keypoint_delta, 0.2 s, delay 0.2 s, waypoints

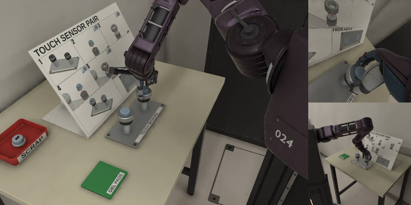R -35 550 731, 0 100 0, 15 0 99, 49, tips 13 8 104, 22 69 105, 5 71 106, -9 36 47, -18 35 43. Base. Camera 630, 0 63 77, 100 0 0

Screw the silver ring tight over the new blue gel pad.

R501471500510500467490500532t501480498i499521499m500520500r500499505l500497504 B500500500
